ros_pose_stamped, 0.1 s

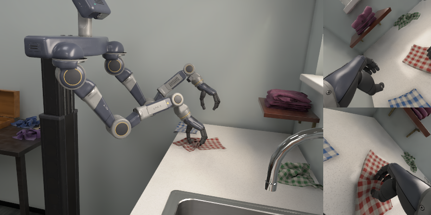R 544 145 925, 1 -3 -100, 98 21 0, 35, tips 14 23 124, 21 74 125, 4 72 125, -12 68 122, -28 70 109. L 582 356 1053, 9 -1 -100, -99 8 -9, 39, tips 15 -20 124, 21 -74 125, 4 -74 125, -13 -75 122, -28 -77 109. Base. Camera 690 -1188 1442, -23 94 -25, 97 25 5
right_pose: {position: {x: 0.5436, y: 0.1448, z: 0.9253}, orientation: {x: 0.630, y: 0.777, z: -0.010, w: 0.012}}
right_gripper: {position: 0.0348}
right_thumb: {thumb_x: 0.0139, thumb_y: 0.0230, thumb_z: 0.1240}
right_index: {index_x: 0.0210, index_y: 0.0737, index_z: 0.1247}
right_middle: {middle_x: 0.0041, middle_y: 0.0718, middle_z: 0.1249}
right_ring: {ring_x: -0.0124, ring_y: 0.0685, ring_z: 0.1220}
right_little: {little_x: -0.0279, little_y: 0.0700, little_z: 0.1091}
left_pose: {position: {x: 0.5816, y: 0.3559, z: 1.0532}, orientation: {x: -0.676, y: 0.736, z: -0.034, w: 0.031}}
left_gripper: {position: 0.0394}
left_thumb: {thumb_x: 0.0150, thumb_y: -0.0199, thumb_z: 0.1241}
left_index: {index_x: 0.0207, index_y: -0.0742, index_z: 0.1249}
left_middle: {middle_x: 0.0040, middle_y: -0.0744, middle_z: 0.1253}
left_ring: {ring_x: -0.0128, ring_y: -0.0747, ring_z: 0.1216}
left_little: {little_x: -0.0279, little_y: -0.0766, little_z: 0.1090}
base: {forward: 0.0000, left: 0.0000, turn_left: 0.000}

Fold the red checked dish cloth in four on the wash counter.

right_pose: {position: {x: 0.5347, y: 0.1570, z: 0.9215}, orientation: {x: 0.676, y: 0.737, z: -0.015, w: 0.013}}
right_gripper: {position: 0.0358}
right_thumb: {thumb_x: 0.0152, thumb_y: 0.0226, thumb_z: 0.1242}
right_index: {index_x: 0.0213, index_y: 0.0742, index_z: 0.1249}
right_middle: {middle_x: 0.0040, middle_y: 0.0716, middle_z: 0.1249}
right_ring: {ring_x: -0.0124, ring_y: 0.0684, ring_z: 0.1220}
right_little: {little_x: -0.0278, little_y: 0.0698, little_z: 0.1091}
left_pose: {position: {x: 0.5818, y: 0.3558, z: 1.0531}, orientation: {x: -0.676, y: 0.736, z: -0.034, w: 0.031}}
left_thumb: {thumb_x: 0.0151, thumb_y: -0.0197, thumb_z: 0.1241}
left_index: {index_x: 0.0206, index_y: -0.0743, index_z: 0.1248}
left_middle: {middle_x: 0.0041, middle_y: -0.0748, middle_z: 0.1252}
left_ring: {ring_x: -0.0128, ring_y: -0.0747, ring_z: 0.1215}
left_little: {little_x: -0.0279, little_y: -0.0768, little_z: 0.1089}
